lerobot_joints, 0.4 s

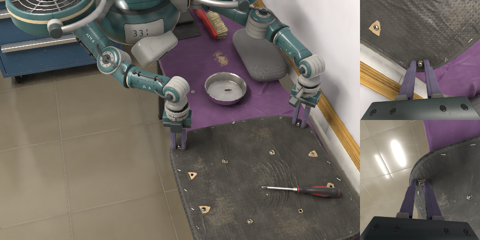R joints 73 -16 -56 38 48 -95 66, 421 35 83, 5 2 -100, 36 93 4, 18. L joints 84 45 -86 32 -92 83 -62, 426 435 83, 5 3 -100, -74 -67 -6, 18. Torso joints 412. Camera 1253 -187 1170, -64 17 -75, 25 97 1
{"right_j1.pos": 73.0, "right_j2.pos": -15.8, "right_j3.pos": -55.9, "right_j4.pos": 37.9, "right_j5.pos": 47.9, "right_j6.pos": -95.3, "right_j7.pos": 66.5, "right_grip.pos": 22, "left_j1.pos": 83.6, "left_j2.pos": 45.5, "left_j3.pos": -86.2, "left_j4.pos": 31.7, "left_j5.pos": -92.5, "left_j6.pos": 82.5, "left_j7.pos": -62.0, "left_grip.pos": 23, "t1.pos": 411.5}

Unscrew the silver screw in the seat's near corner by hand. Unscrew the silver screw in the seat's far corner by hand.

{"right_j1.pos": 70.9, "right_j2.pos": -18.0, "right_j3.pos": -48.4, "right_j4.pos": 36.8, "right_j5.pos": 39.8, "right_j6.pos": -96.9, "right_j7.pos": 119.5, "right_grip.pos": 22, "left_j1.pos": 83.6, "left_j2.pos": 45.4, "left_j3.pos": -86.3, "left_j4.pos": 31.4, "left_j5.pos": -92.6, "left_j6.pos": 82.8, "left_j7.pos": -117.4, "left_grip.pos": 23, "t1.pos": 411.3}
